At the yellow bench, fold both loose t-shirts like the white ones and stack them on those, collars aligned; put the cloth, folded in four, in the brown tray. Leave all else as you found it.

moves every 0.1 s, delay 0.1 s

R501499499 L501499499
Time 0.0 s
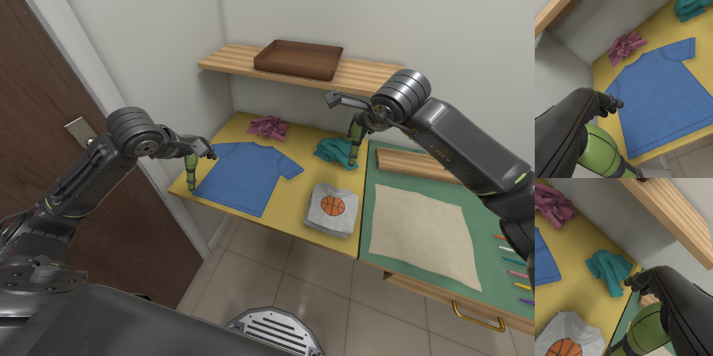C550 R558592352500600499528501596096t515488623i521606624m504606625r487607622l472604602e603569277 L457601341500600501472501404096t515512623i521394624m504394625r487393622l472396602e392593287 E516549

R500499499
R497501498500500502500
R493504497500499506500
R488506496499498510500
R484508494498498514500
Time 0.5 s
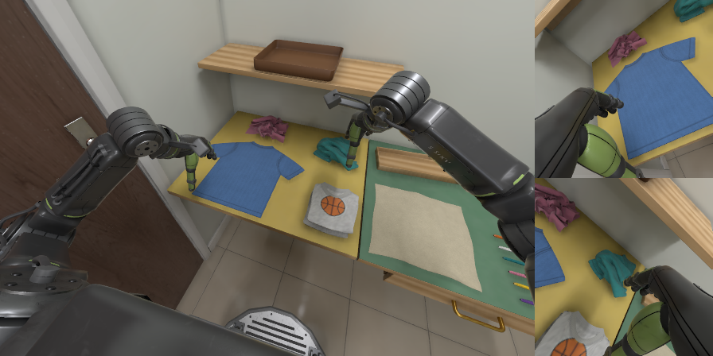C550 R556593351496600499528502596096t515488623i521606624m504606625r487607622l472604602e603570277 L457601341500600501472501404096t515512623i521394624m504394625r487393622l472396602e392593287 E516549

R479509492498498518500e503511494
R474509490497498522500e504514492
R471507488496499526500e503519490
R468502486496500530500e502522488
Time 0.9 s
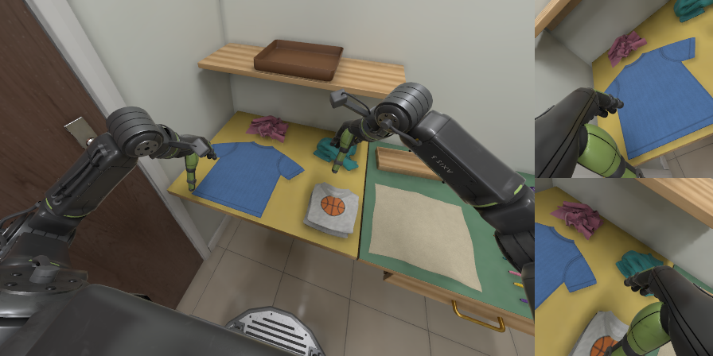C550 R546597348470595495523512597096t515488623i521606624m504606625r487607622l472604602e604576274 L457601341500600501472501404096t515512623i521394624m504394625r487393622l472396602e392593287 E516549

R467497485495501534500e503523485
R469492483493502538500e503525483
R473484483491504541500e503526481
R479475484489506544500e502527478
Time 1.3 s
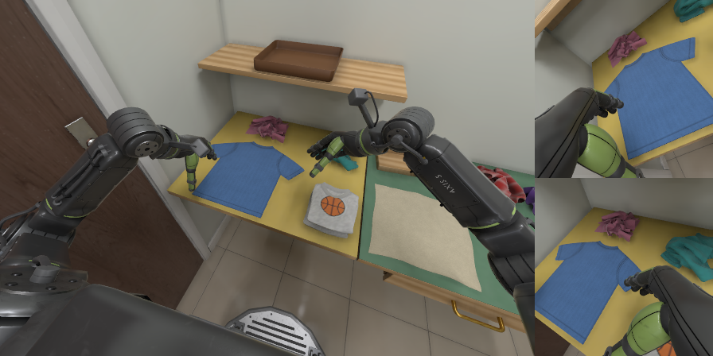C550 R530596342427568489514530595096t515488623i521606624m504606625r487607622l472604602e606586268 L457601341500600501472501404096t515512623i521394624m504394625r487393622l472396602e392593287 E516549

R488468486487508546500e502527475
R499464489485510549500e502527472
R514461493483511551500e501527469
R530461498481513552500e501525466
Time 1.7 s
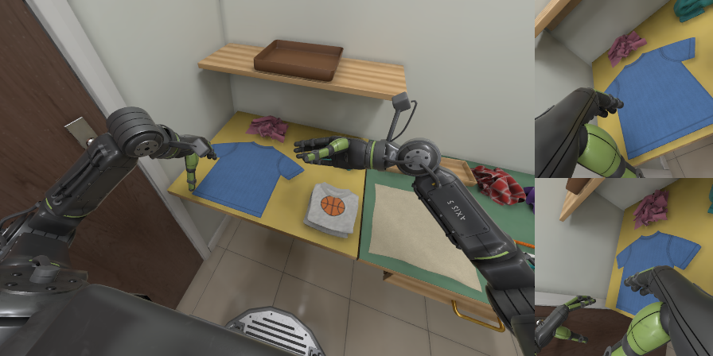C550 R522580337400502494496551586096t515488623i521606624m504606625r487607622l472604602e607598257 L457601341500600501472501404096t515512623i521394624m504394625r487393622l472396602e392593287 E516549

R545466502478514553500e500524464
R560475504477515555500e499522461
R573487505476517556500e499519458
R583502504475517556500e498516457
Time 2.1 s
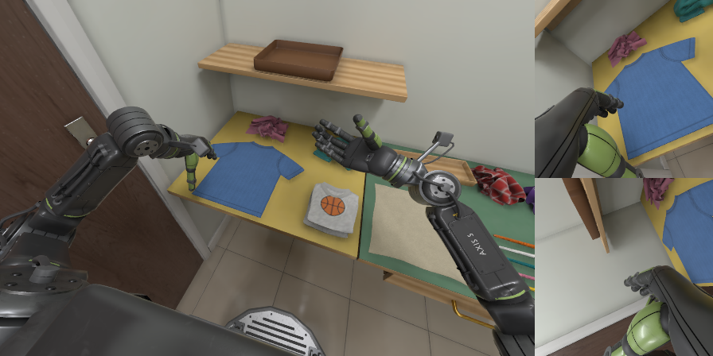C550 R542563339432432525466561571096t515488623i521606624m504606625r487607622l472604602e607608241 L457601341500600501472501404096t515512623i521394624m504394625r487393622l472396602e392593287 E516549

R589518501474518556500
R590534495474519555500
R587549486474520554500
R580563477474521553500e497503456
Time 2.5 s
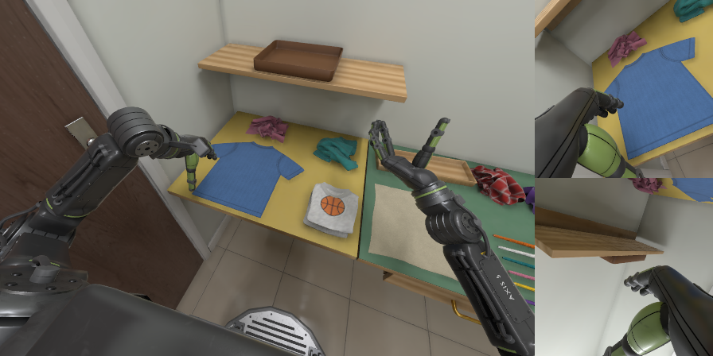C550 R583570341512425565438545564096t515488623i521606624m504606625r487607622l472604602e607613222 L457601341500600501472501404096t515512623i521394624m504394625r487393622l472396602e392593287 E516549

R570572467474522552500e496500457
R557576457474523549500e497496460
R544569455476522546500e499494468
R532550463482521542500e500496483
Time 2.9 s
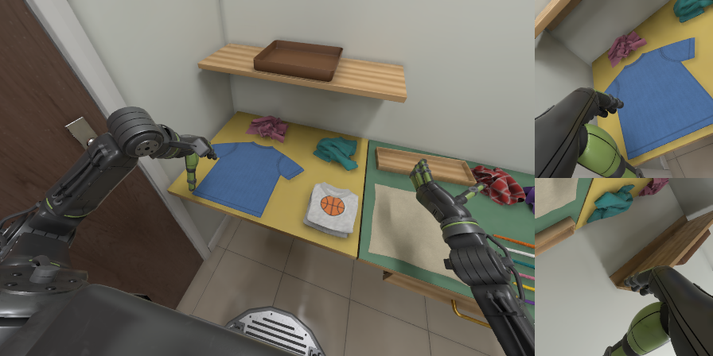C550 R617603327572489568435520573096t515488623i521606624m504606625r487607622l472604602e606612203 L457601341500600501472501404096t515512623i521394624m504394625r487393622l472396602e392593287 E516549

R523529475487519538500e501498498
R513516482490517535500e502500506
R504511484490514533500e502501508
R497508484491511532500e502500508
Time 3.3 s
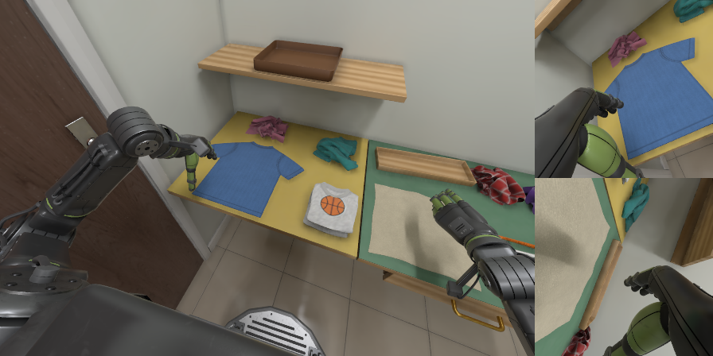C550 R628621313577548542451502587096t515488623i521606624m504606625r487607622l472604602e607610200 L457601341500600501472501404096t515512623i521394624m504394625r487393622l472396602e392593288 E516549

R492506484491509530500e502499507
R488503484491507527500e503499507
R484499485491505525500e503499507
R482497485491504523500e502499507
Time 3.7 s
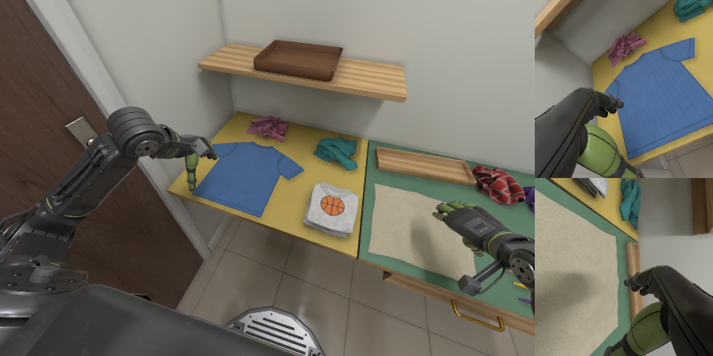C550 R624625305551583523465496593096t515488623i521606624m504606625r487607622l472604602e608610202 L457601341500600501472501404096t515512623i521394624m504394625r487393622l472396602e392593288 E516549

R482495485492502521500e502499506
R483494485492501518500e502499505
R485492486493500515500e502499505
R486491488494499513500e502499504
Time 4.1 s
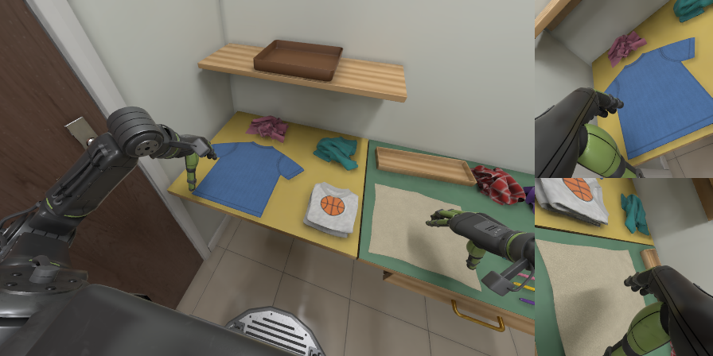C550 R615624298522597510470497595096t515488623i521606624m504606625r487607622l472604602e608610204 L457601341500600501472501404096t515512623i521394624m504394625r487393622l472396602e392593288 E516549

R487492489495499511500e502499504
R490493491496499509500e501499503
R492494492496499507500e501499502
R495496494497499505500
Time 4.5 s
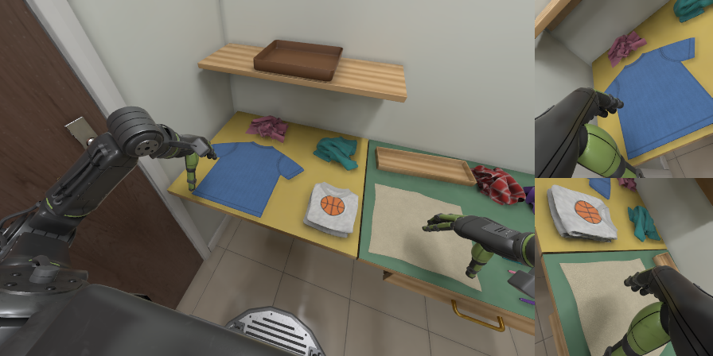C550 R608621293505600503469499595096t515488623i521606624m504606625r487607622l472604602e609610206 L457601341500600501472501404096t515512623i521394624m504394625r487393622l472396602e392593288 E516549

R497497497
hold
hold
hold
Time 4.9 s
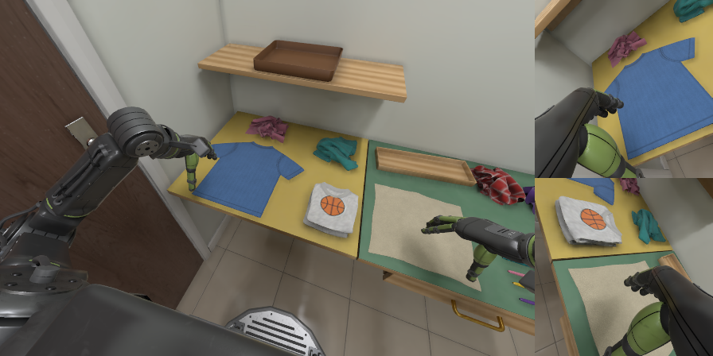C550 R607620292500600500468500595096t515488623i521606624m504606625r487607622l472604602e609610206 L457601341500600501472501404096t515512623i521394624m504394625r487393622l472396602e392593288 E516549

hold
L503502499499502500500
R500499499500500501500 L510507498497506500500
L518513496495511500500e513512506
L527518494493517500500e520517509
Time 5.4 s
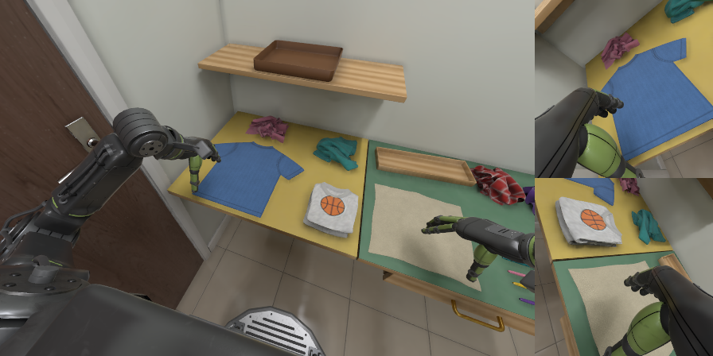C550 R607620291500600500468500595096t515488623i521606624m504606625r487607622l472604602e609610206 L460603341500600497466498406096t515512623i521394624m504394625r487393622l472396602e393594288 E516549

L537521491492523500500e527519512
L546523487491528499500e533520514
L554523482492533498500e539520515
L561521477493537497500e544519516
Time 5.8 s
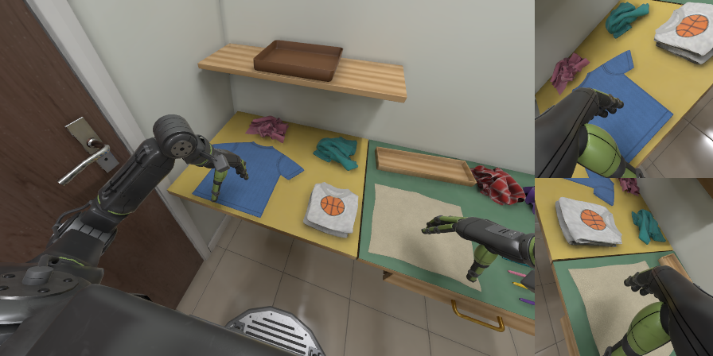C550 R607620291500600500468500595096t515488623i521606624m504606625r487607622l472604602e609610206 L478613335497599485434486427096t515512623i521394624m504394625r487393622l472396602e405602293 E516549

L566517471495541496500e550516517
L569513465497544495500e554513516
L570508460499545494500e557509514
L567504457501545493500
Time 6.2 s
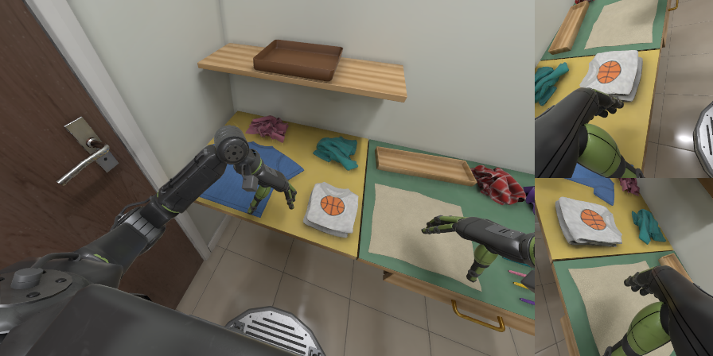C550 R607620291500600500468500595096t515488623i521606624m504606625r487607622l472604602e609610206 L507620321490598482402487483096t515512623i521394624m504394625r487393622l472396602e426609300 E516549

L561501455502544492500
L555498453503543492500
L548496454504539492500
L539496458504534492500
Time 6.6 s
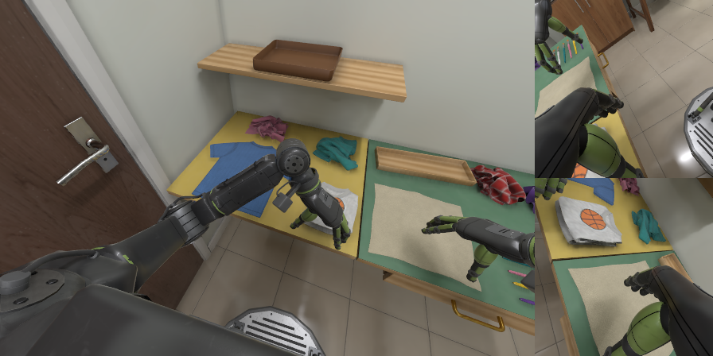C550 R606620291500600500468500595096t515488623i521606624m504606625r487607622l472604602e609610206 L534621302491599492412496548096t515512623i521394624m504394625r487393622l472396602e451609305 E516549

L531497463503529493500e535492500
L523497470502523494500e528491500
L516497477502517496500
L509498486501511497500
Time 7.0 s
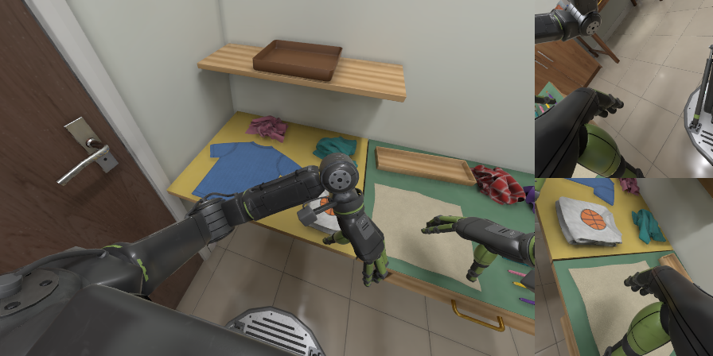C550 R606620291500600500468500595096t515488623i521606624m504606625r487607622l472604602e609610206 L547620287498600499439500579096t515512623i521394624m504394625r487393622l472396602e468605305 E516549

L503498493
hold
hold
hold
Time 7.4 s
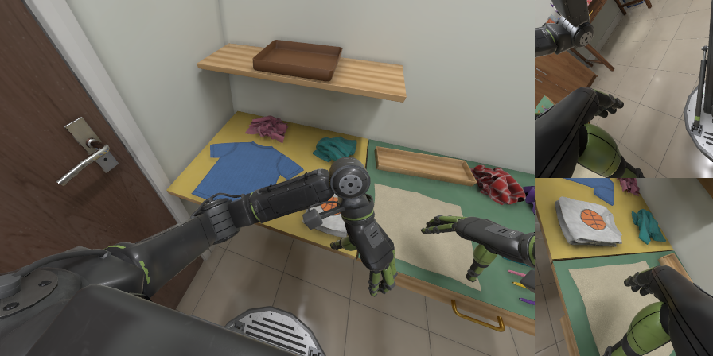C550 R606620292500600500468500595096t515488623i521606624m504606625r487607622l472604602e609610206 L549620284500600500445500583096t515512623i521394624m504394625r487393622l472396602e471605304 E516549

hold
hold
L498498499
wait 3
B501500503
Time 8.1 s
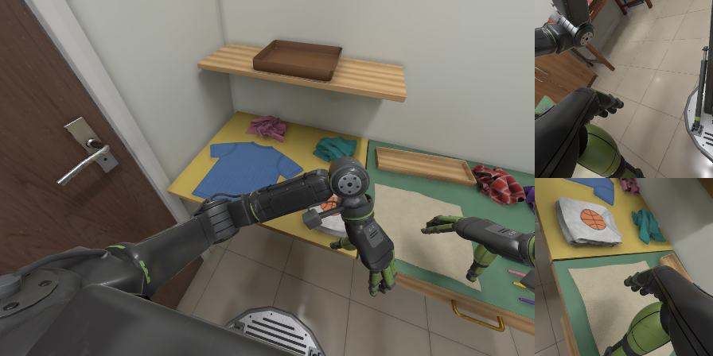C550 R606620291499600500468500595096t515488623i521606624m504606625r487607622l472604602e609610206 L549620284500600500444500583096t515512623i521394624m504394625r487393622l472396602e471605304 E516549

B505501512
B509502525
B513504537
B518505548
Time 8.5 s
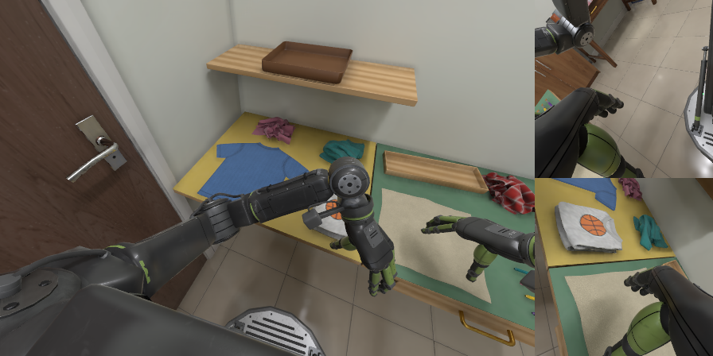C550 R606620292499600500468499595096t515488623i521606624m504606625r487607622l472604602e608610205 L549620284500600500444500583096t515512623i521394624m504394625r487393622l472396602e472605305 E516549

B521506557
B523506564
B525507570
B527508574
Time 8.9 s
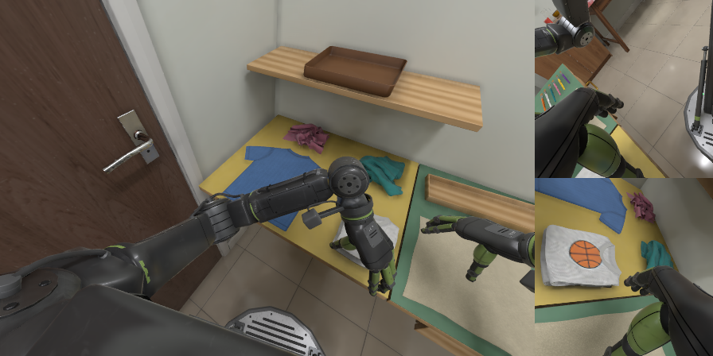C550 R606620292499600500468500595096t515488623i521606624m504606625r487607622l472604602e608610202 L548620284500600500444500583096t515512623i521394624m504394625r487393622l472396602e473605304 E516549

B527508576
B527508575
B526507571
B524507567
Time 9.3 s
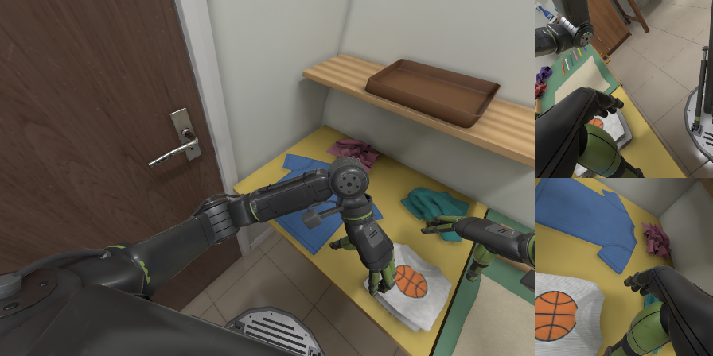C550 R606620291499600500468500595096t515488623i521606624m504606625r487607622l472604602e608610201 L548620284500600499444500583096t515512623i521394624m504394625r487393622l472396602e473605303 E516549

B522506561
B519505553
L499499499 B515504543
R499499499 B511503531
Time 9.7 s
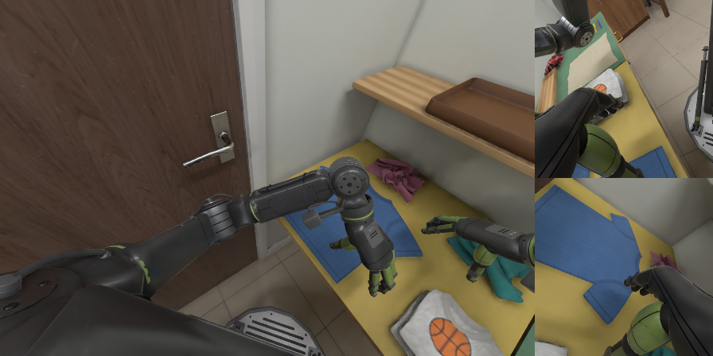C550 R606620291500600500468500595096t515488623i521606624m504606625r487607622l472604602e608610203 L549620284500600499444500583096t515512623i521394624m504394625r487393622l472396602e472605303 E516549

B507502519
B503501508
hold
hold
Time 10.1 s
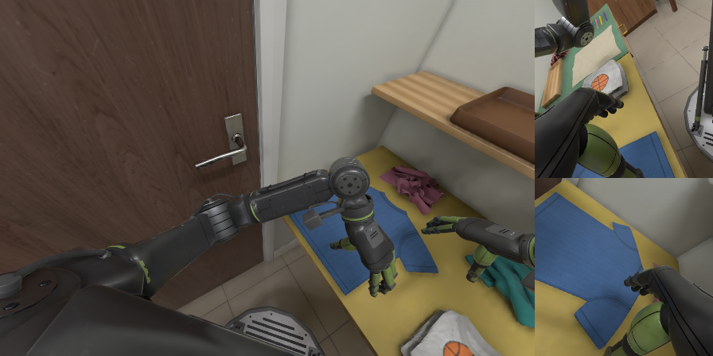C550 R606620291500600500468500595096t515488623i521606624m504606625r487607622l472604602e609610206 L549620284500600499444500583096t515512623i521394624m504394625r487393622l472396602e471605304 E516549

hold
hold
hold
hold
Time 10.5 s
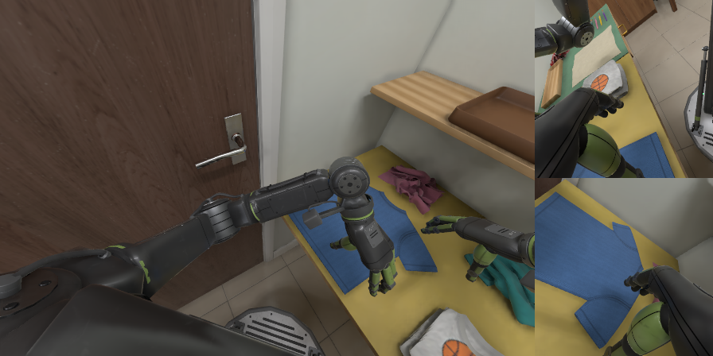C550 R606620292500600500468500595096t515488623i521606624m504606625r487607622l472604602e609610206 L549620284500600500444500583096t515512623i521394624m504394625r487393622l472396602e471605304 E516549

hold
E498500
E481502
E452506
E419510
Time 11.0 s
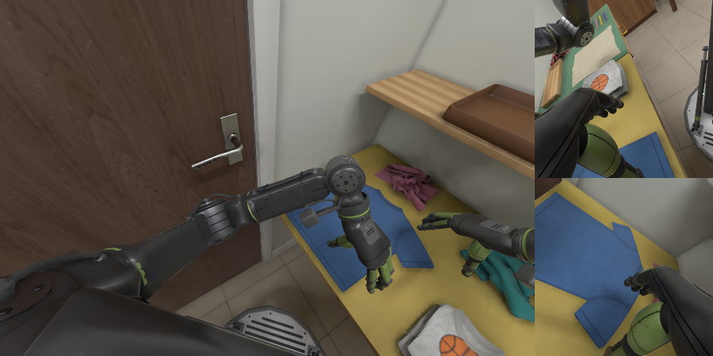C550 R603620296500600500464500593096t515488623i521606624m504606625r487607622l472604602e609610211 L546620286500600500441500581096t515512623i521394624m504394625r487393622l472396602e468604303 E513549

E394513
E386514
E397513
E426510
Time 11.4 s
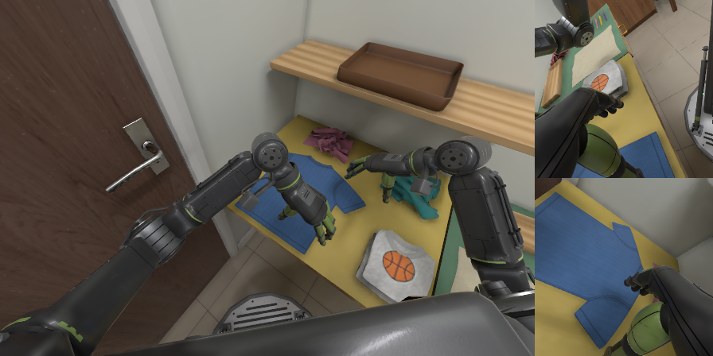C553 R565619334500600500428500569096t515488623i521606624m504606625r487607622l472604602e606608260 L517618301500600500412500548096t515512623i521394624m504394625r487393622l472396602e439603283 E488553

hold
hold
hold
hold
